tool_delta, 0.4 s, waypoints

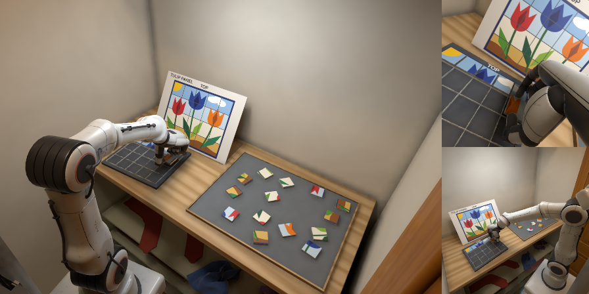R -191 821 939, -11 99 7, 48 0 87, 25, tips 24 33 155, 24 95 157, 9 64 89, -14 61 80, -31 60 72. Base. Camera 858, 2 62 78, 100 -4 0

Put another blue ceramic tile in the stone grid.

R498503508499500499485t500508498i501493497m500500500r500500500l501500501
